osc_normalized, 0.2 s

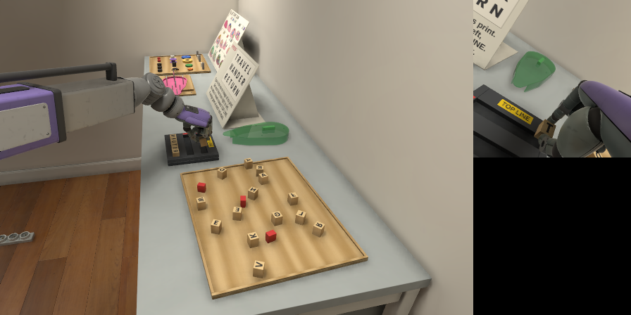R 742 330 893, 16 8 -98, 92 -37 12, 1, tips 16 33 121, 16 64 122, 6 33 72, -8 29 66, -17 31 58. Base. Camera 329 -473 1385, 47 70 -53, 83 -55 1

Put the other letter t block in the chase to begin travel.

[0.003, 0.000, -0.008, 0.000, 0.000, 0.000, 1.00, 0.000, 0.000, 0.000, 0.000, 0.000, 0.000, 0.000, 0.000, 0.000, 0.000, 0.000, 0.000, 0.000, 0.000, 0.000, 0.000, 0.000, 0.000]
